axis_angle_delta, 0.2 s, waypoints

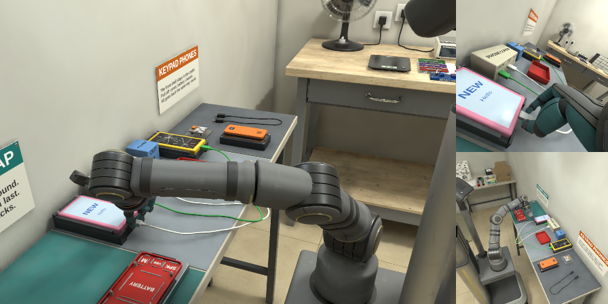R 460 192 888, 30 -5 -95, -17 -99 0, 6, tips 9 25 103, 14 49 106, 5 38 52. Base. Camera 68 742 1377, 31 -83 -46, -94 -35 0

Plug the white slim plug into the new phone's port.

position: -1.1 0.0 0.5; gripper: 1.5; thumb: 0.2 -0.8 0.0; index: -0.1 1.1 -0.1; middle: 0.0 -0.1 0.4
base: 0.0 0.0 0.0
